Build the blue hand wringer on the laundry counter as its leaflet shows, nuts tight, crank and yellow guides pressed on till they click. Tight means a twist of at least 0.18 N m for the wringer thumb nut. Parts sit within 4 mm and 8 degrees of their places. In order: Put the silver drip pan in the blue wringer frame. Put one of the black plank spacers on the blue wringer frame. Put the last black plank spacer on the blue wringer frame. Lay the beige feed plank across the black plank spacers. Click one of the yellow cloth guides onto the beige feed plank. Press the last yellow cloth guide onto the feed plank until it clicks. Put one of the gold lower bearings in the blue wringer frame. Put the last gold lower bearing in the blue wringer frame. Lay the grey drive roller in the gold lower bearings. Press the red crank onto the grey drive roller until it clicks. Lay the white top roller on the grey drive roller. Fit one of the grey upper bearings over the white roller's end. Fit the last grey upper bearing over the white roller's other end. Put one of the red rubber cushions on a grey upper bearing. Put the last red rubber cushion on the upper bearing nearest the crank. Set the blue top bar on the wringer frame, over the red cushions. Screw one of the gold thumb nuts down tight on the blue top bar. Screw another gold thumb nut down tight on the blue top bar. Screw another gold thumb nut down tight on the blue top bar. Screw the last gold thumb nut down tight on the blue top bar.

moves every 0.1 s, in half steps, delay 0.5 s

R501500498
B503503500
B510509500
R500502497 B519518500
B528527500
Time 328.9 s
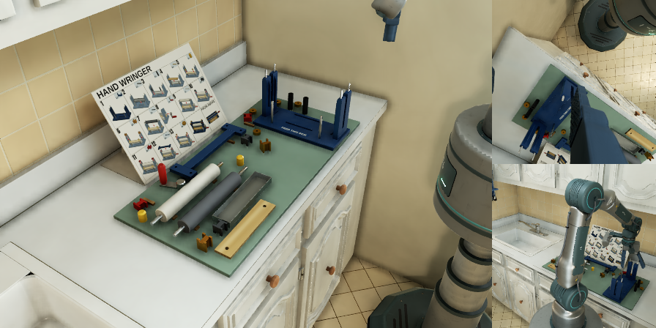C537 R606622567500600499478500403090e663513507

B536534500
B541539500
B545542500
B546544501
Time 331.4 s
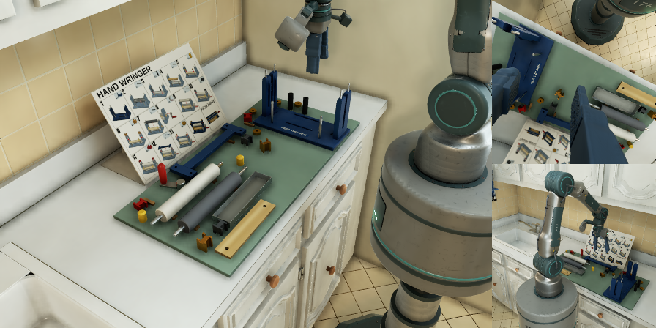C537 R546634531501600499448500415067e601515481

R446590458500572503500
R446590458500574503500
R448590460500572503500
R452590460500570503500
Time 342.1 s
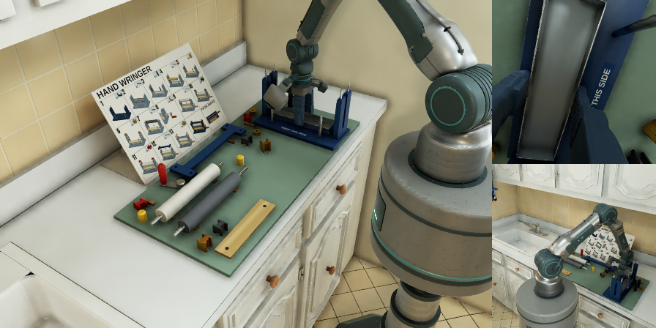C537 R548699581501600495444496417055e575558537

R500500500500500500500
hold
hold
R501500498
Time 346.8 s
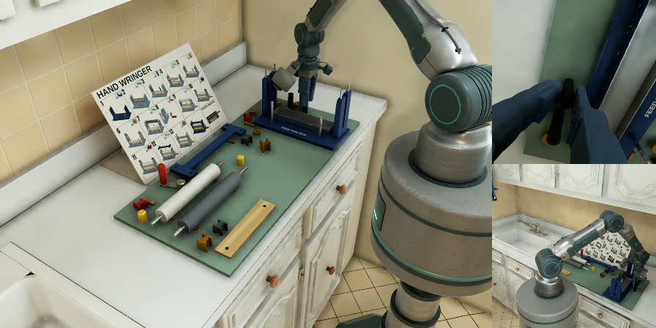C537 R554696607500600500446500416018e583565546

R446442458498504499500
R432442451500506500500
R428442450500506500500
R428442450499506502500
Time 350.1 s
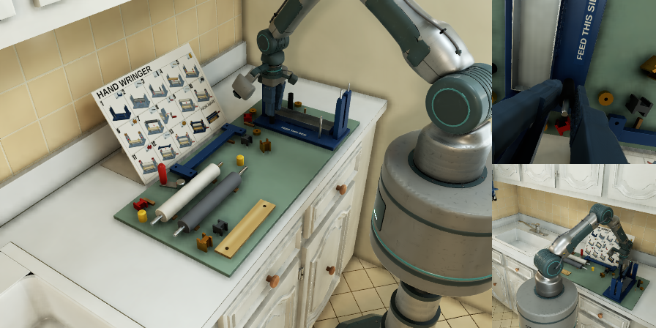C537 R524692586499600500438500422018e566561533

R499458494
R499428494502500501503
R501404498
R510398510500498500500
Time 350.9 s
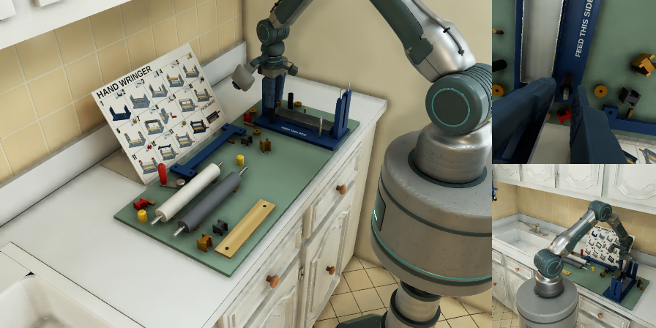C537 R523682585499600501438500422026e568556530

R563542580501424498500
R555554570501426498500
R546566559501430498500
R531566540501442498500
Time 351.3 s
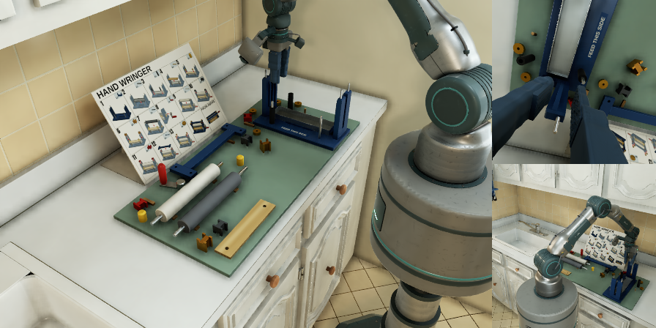C537 R529665593498600500449499414029e574548528

R516554519503458500500
R506532505503476500500
R504514498503490500500
hold
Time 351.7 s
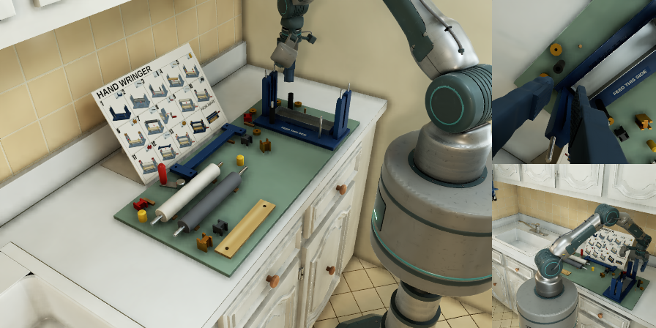C537 R542677611499600499509499400029e579561542

hold
hold
R500516497
R500534497
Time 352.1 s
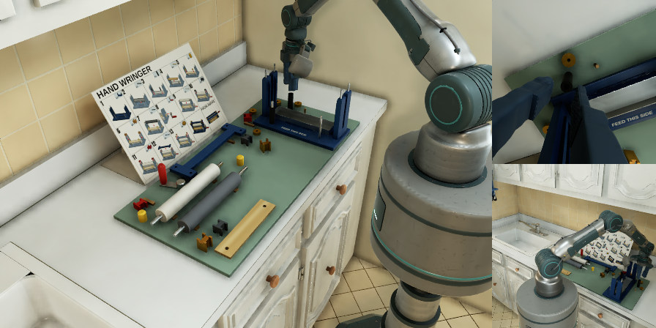C537 R544685614500600499530499404029e579566545

R500544497
R501542498
R501532498
R500520500
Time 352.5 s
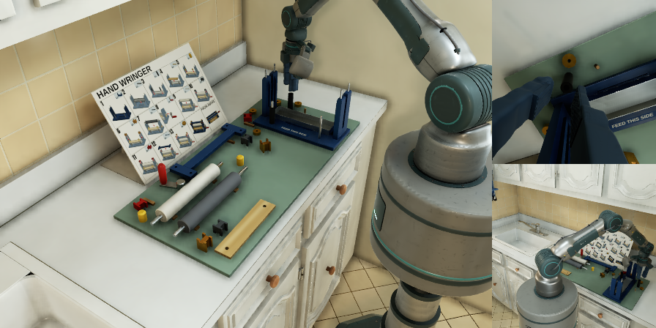C537 R544686614500600500529500404029e579567545

R500508500
hold
hold
R501500498500500500480
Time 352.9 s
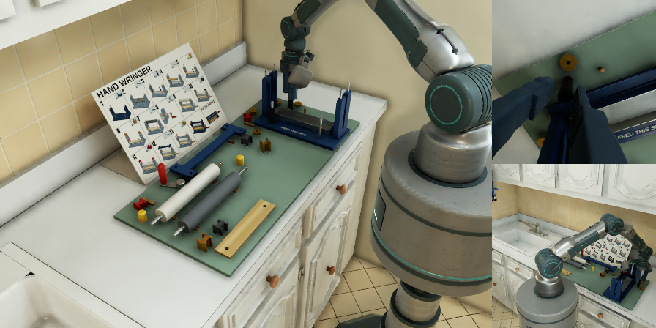C537 R544695614500600500529500404029e578572548

hold
hold
hold
hold
hold
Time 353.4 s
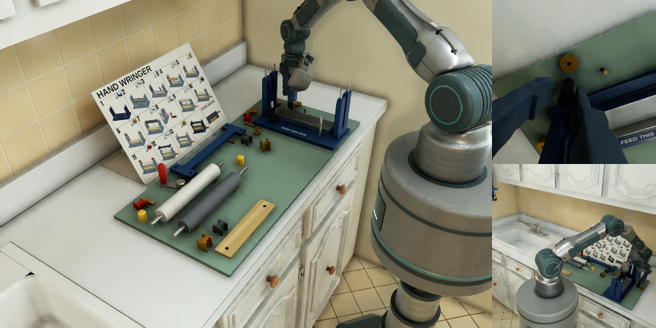C537 R543696615500600500529500404029e578573548

hold
hold
hold
hold
R501472498
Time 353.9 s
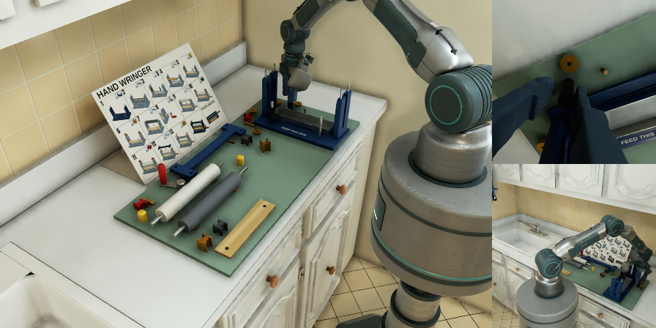C537 R543696615500600500529500404018e578573548

R502442497
R506418485500498500500
R512412469500494500500
R521422444500492500500
R529444420498494499500
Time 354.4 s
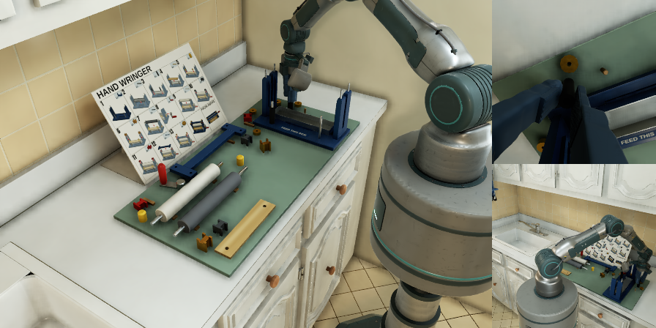C537 R543695615500600499529499404018e578572548

R534464406498494499500
R536476400498494499500
R537480398498492499500
R537480398498492499500
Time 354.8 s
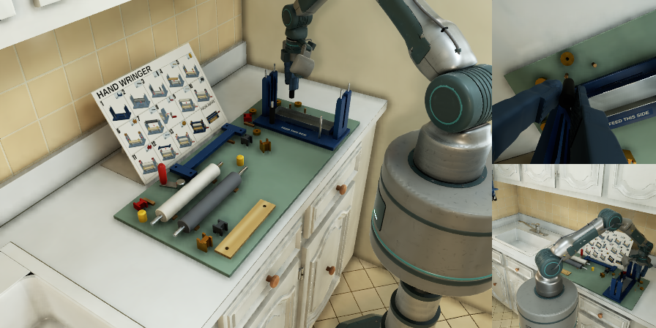C537 R545678611499600501532501405017e581557540

R537480398497494500500
R536482400497494500500
R533486410498494499500
R527492426498494499500
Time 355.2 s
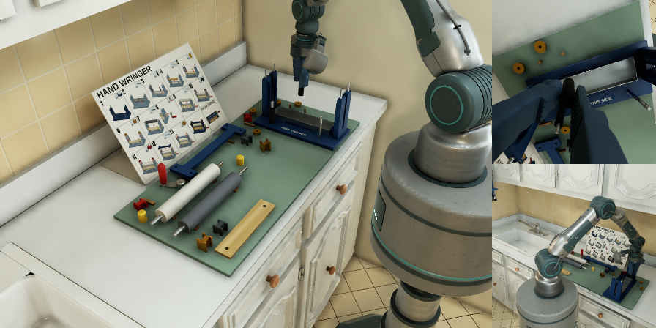C537 R552671591500600501536501407018e586541527

R519506450
R512520469498498499500
R505518486
hold
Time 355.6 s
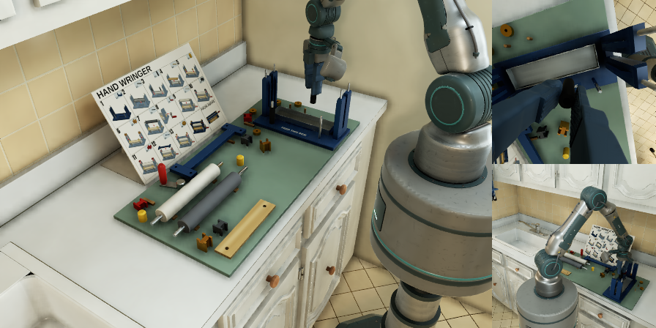C537 R560667570499600501541501409018e591530514

hold
hold
R504508498499500502500
R502518497
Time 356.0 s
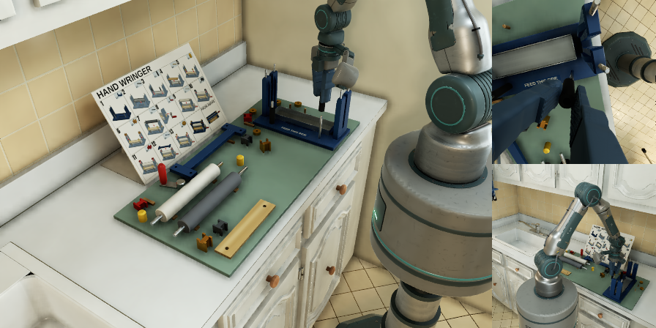C537 R563668561500600500544500410017e592528512

R502520497
R501520498500500500500
R501528498
R501540498
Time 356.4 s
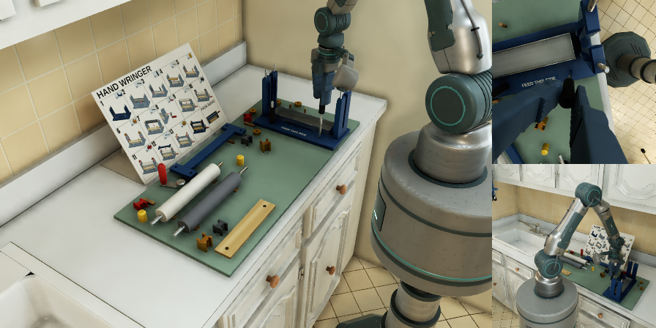C537 R563669561500600499544500410017e592529513

R502550497
R502556497
R502558497
R501554498
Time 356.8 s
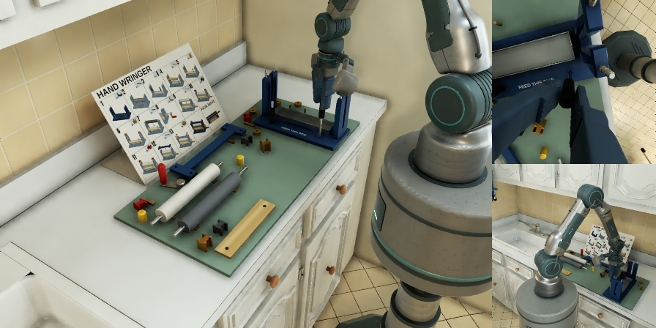C537 R563674561500600499543499410017e590531516

R502542497
R502528497
R502512497
hold
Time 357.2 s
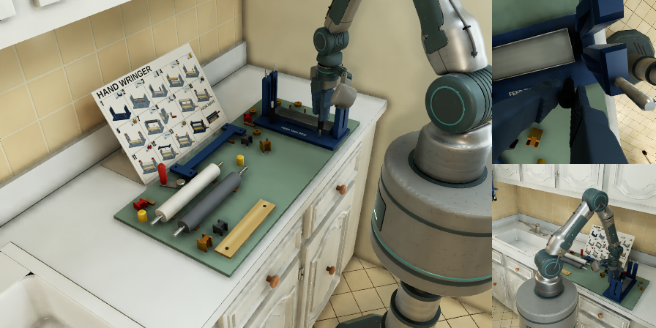C537 R563686560500600499544499410017e586538523

hold
R502500497500500500510
R501500498500500500508
hold
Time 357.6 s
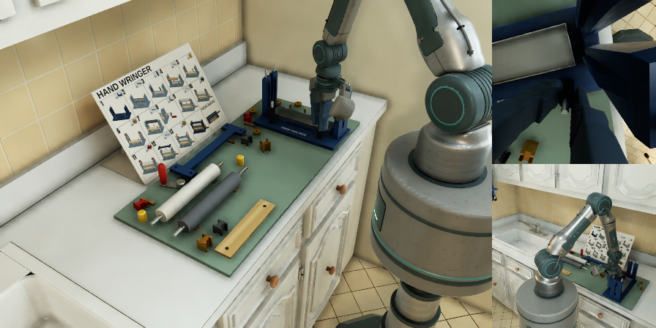C537 R563692560500600499544499410017e584542527

hold
R502496497
R504474495
R503452492500500500531
R498446486
R490454476500498500500
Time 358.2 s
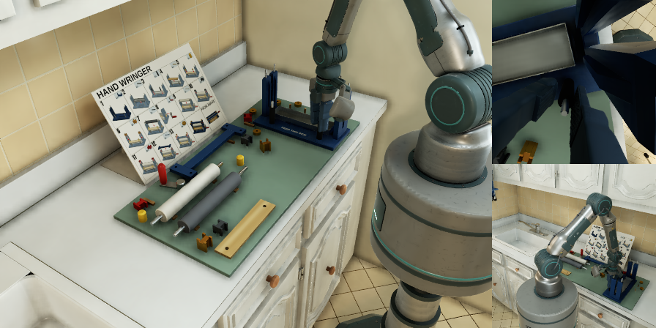C537 R563692560500600499544499410028e583542527

R475476452498492499500
R463496429498488499500
R455508413498486499500
R451510407497486500500
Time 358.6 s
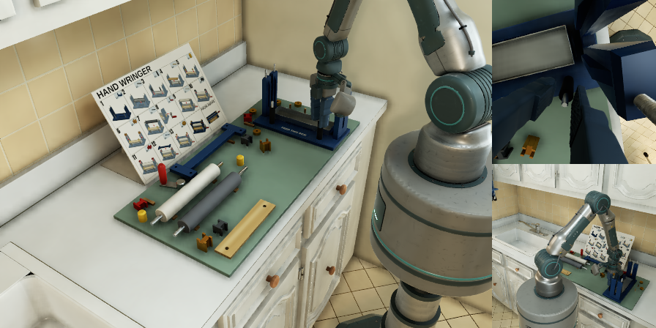C537 R563686560500600499543499410026e586536522

R451510405496486499500
R451510405496486499500
R449510406497486500500
R451510405497486500500
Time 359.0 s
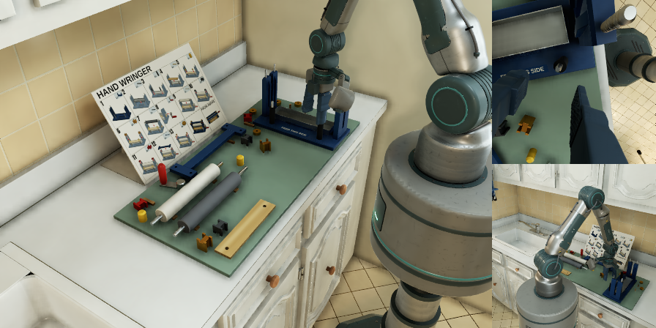C537 R557681548501600499549498413059e582533513

R451510405496486499500
R451510405496484499500
R449510406497484500500
R449510406497486500500
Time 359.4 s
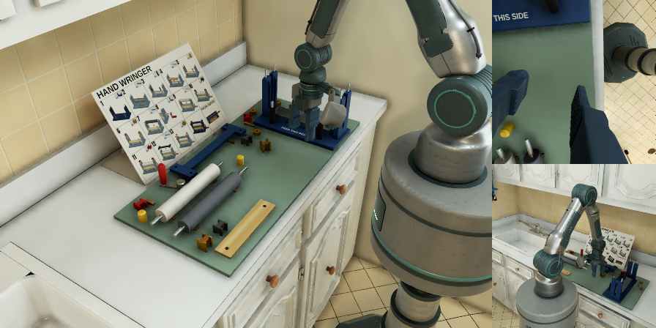C537 R546683528502600497558496419059e573533504

R449510406496486499500
R449510406496486499500
R449510406496486499500
R449510406496486499500
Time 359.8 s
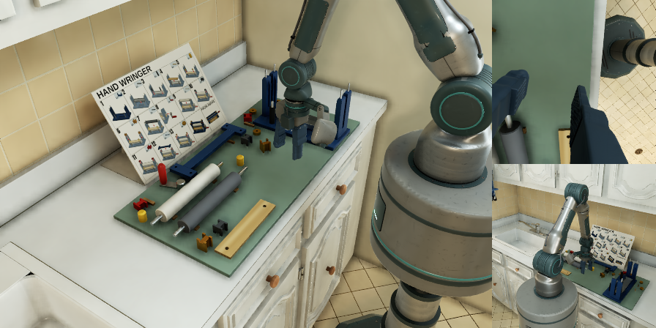C537 R536685508504600496567495426059e564534493

R449510406497486500500
R449510406498486499500
R452510416497486498500
R462514430496488499500
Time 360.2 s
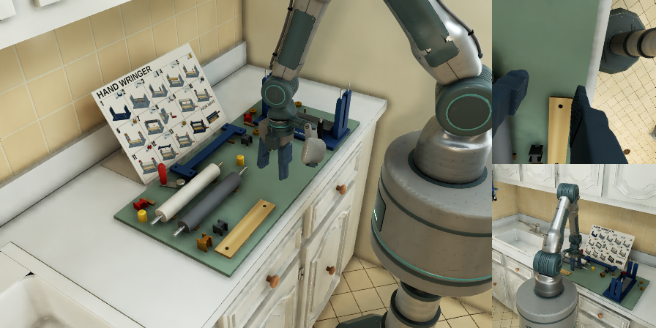C537 R525687489506600496574493433059e556536480

R474520454497492500500
R486526475497494500500
R494518491
hold
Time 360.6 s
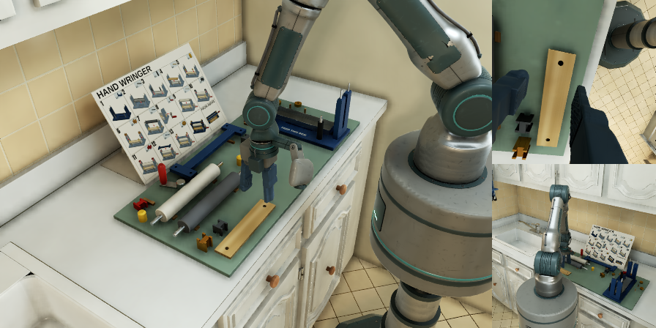C537 R514689469508600496580491441059e549541468

R502500501
hold
hold
hold
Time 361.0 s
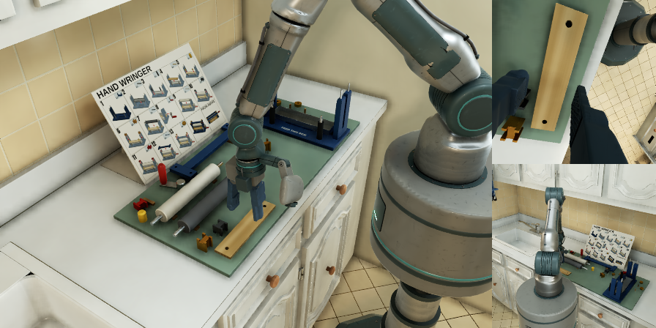C537 R509693460510599495584489446059e545545464

hold
R503502502
hold
hold
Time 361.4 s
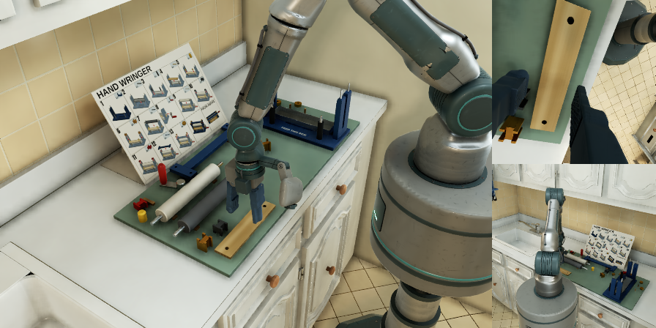C537 R509694460509599494584489446059e545545464

hold
R502518501
R502536501502500501500
R502546501
R502542501
R500532503
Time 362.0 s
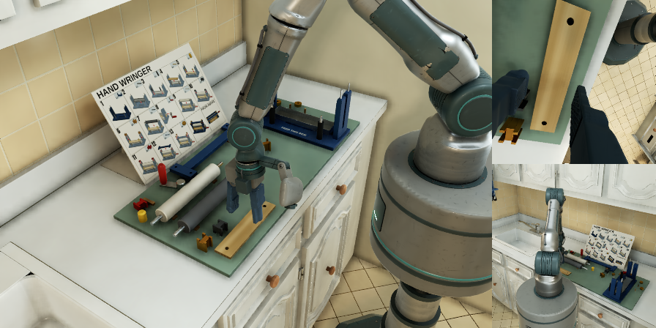C537 R509694460509599494584489446059e545545464

R500522503
hold
hold
hold
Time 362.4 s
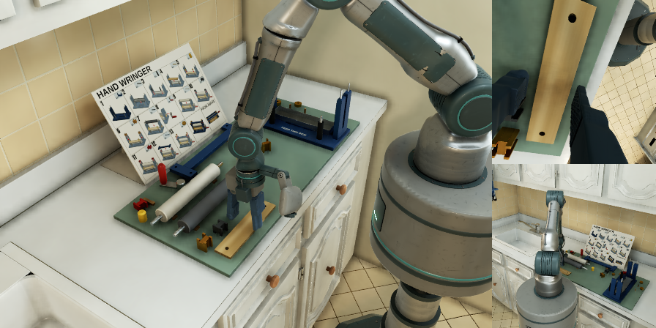C537 R509702461509600495584490446059e540551464

R503502500500500500478
hold
hold
R500500500
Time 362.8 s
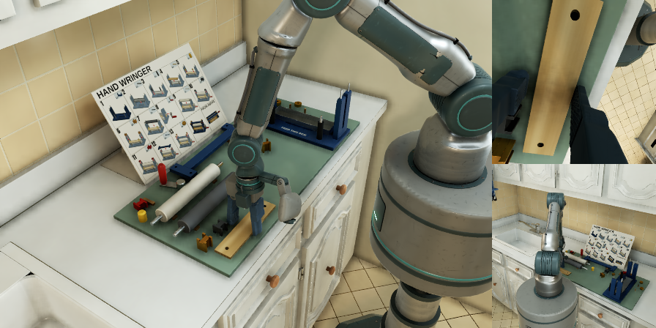C537 R509705461509600495584490446059e538553464

hold
hold
hold
hold
R502472501
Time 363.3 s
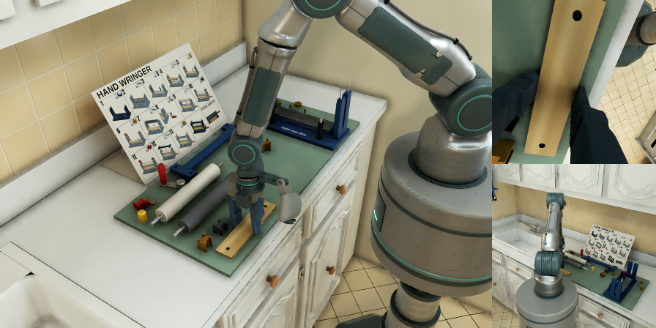C537 R509705461509599495584490446047e538553464

R503442502500504500500
R508416513500518500500
R510410530500532500500
R518424557500536500500
R527448582500536500500
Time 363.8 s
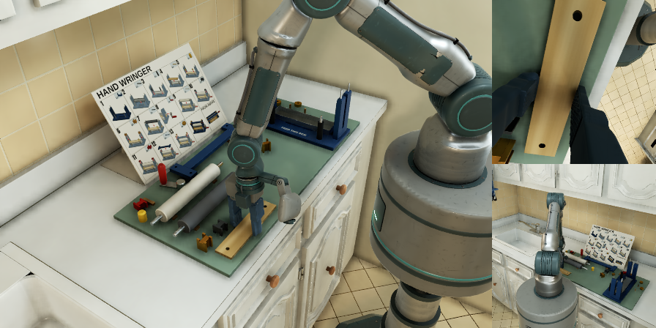C537 R508703461509600495584490446046e539552464

R531466597500538500500
R532476602501538498500
R532480602501538498500
R533482604501538498500
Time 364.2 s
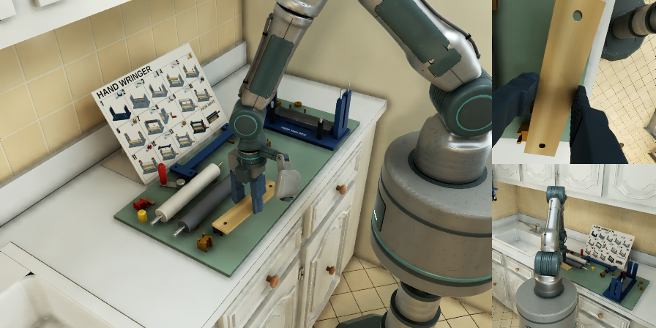C537 R511685467507600494572491431046e552538469

R533482604503536500500
R532482602503536500500
R532482602503536500500
R531482604501538498500
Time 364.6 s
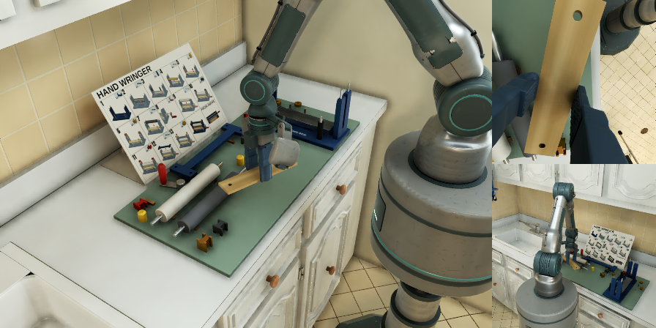C537 R517679489505599491550490414046e560534482

R531482604501538498500
R531482604503538500500
R532482602503536500500
R532480602503536500500
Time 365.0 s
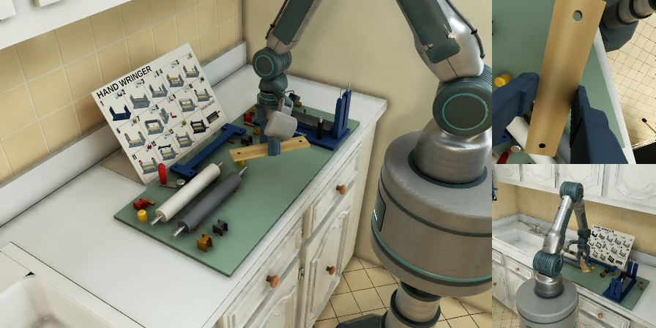C537 R523675511502599490524490404046e567531493

R532482605503538500500
R533482604503538500500
R532490602501536498500
R531502600501536498500
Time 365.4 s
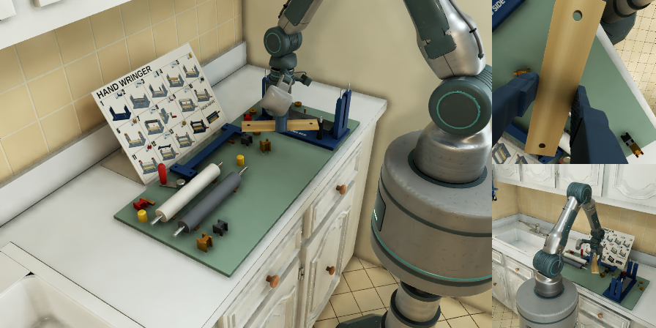C537 R530671533500599489496489401046e574531503

R526530586503536500500
R520554564502532501500
R511556535502524501500
R505544514503516500500
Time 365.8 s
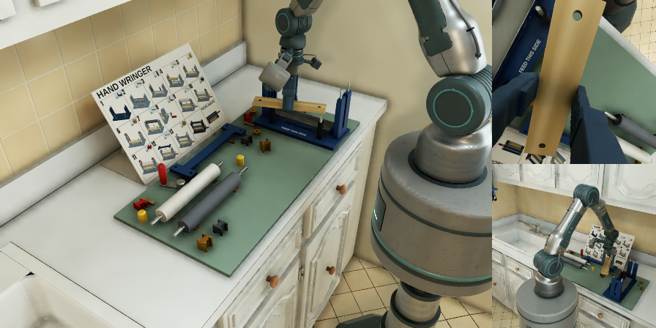C537 R536667555497599490469489406046e580533513

R503522500503508500500
R500508497
hold
R501500498
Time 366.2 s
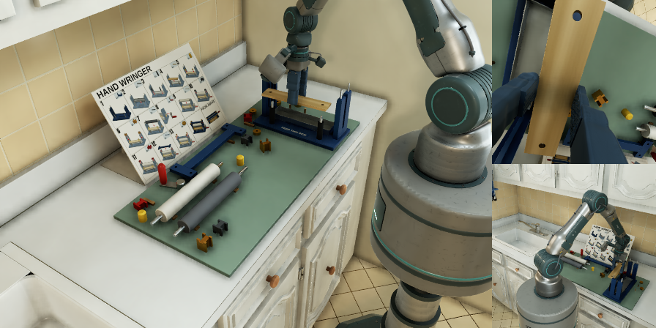C537 R540676570495599490448489416046e580541524

hold
hold
R501500496
hold
hold
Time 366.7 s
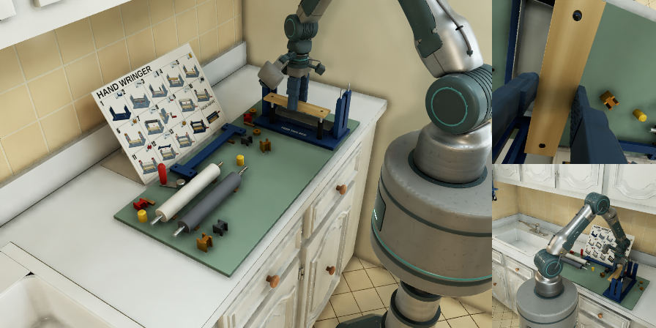C537 R540678570495600491445490417046e579543525

hold
R502508497501500498500
R502516497
R501520498503500500500
R501518498
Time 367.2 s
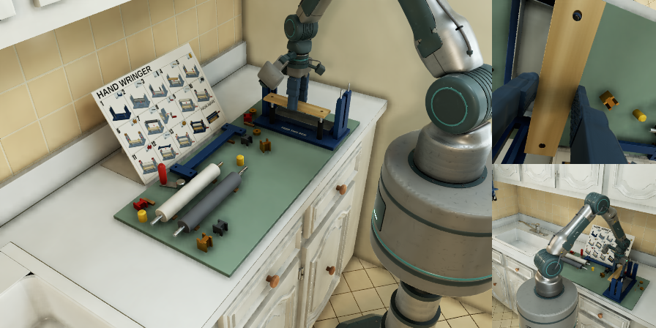C537 R540679570495600491445490417046e579543525

R502518497
R501518498
R501518498
R501516498
hold
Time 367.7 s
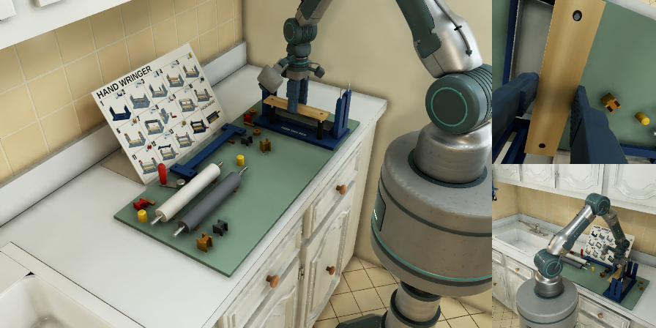C537 R540682570496600493445491417046e577545526

hold
hold
R502502497500500500510
R502502497500500500509
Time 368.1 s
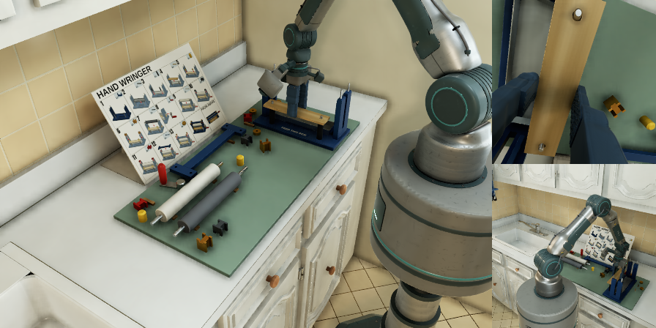C537 R540686570496600493445491417046e576547528

hold
R501500498
R501496498
R499480494
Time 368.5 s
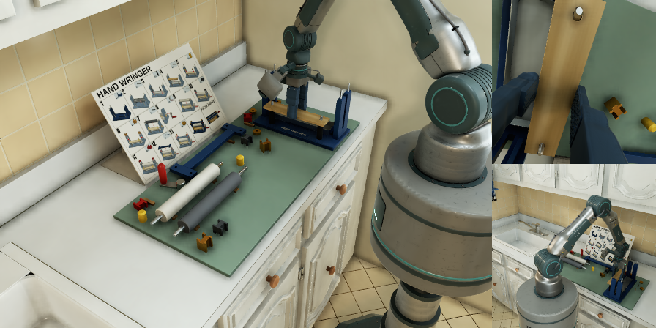C537 R540686570496600493445492417046e576547528

R493464490
R474470474501500498500
R457488457
R441500442503500500500
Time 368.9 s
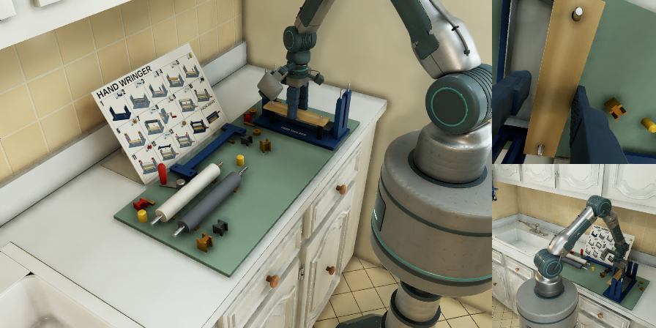C537 R540686570496600493445491417056e576547528

R431504435504500498477
R427504430504498498500
R425506430
R426506431503500500500
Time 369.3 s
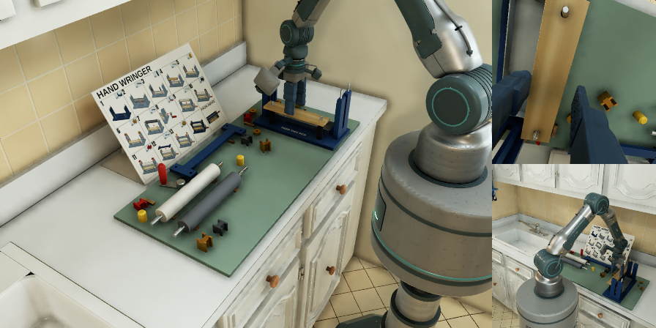C537 R535681565497600493444492417056e574543523

R426506431503500500500
R428506433503498500500
R431510435
R440526444503500500500
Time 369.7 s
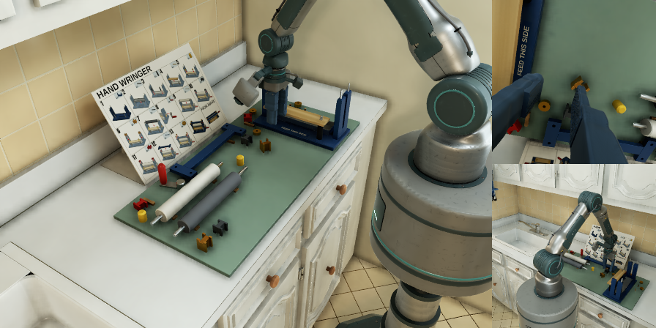C537 R519682551498600496445496417033e565544514

R451538455
R471542472
R489534487502498501500
R500520497
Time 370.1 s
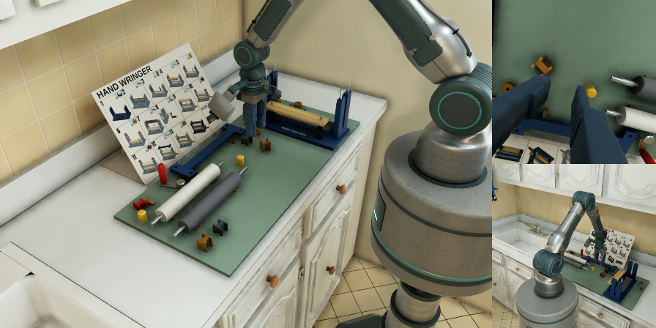C537 R504683537500600498445499416033e555547506

hold
R503500500499500502500
hold
hold
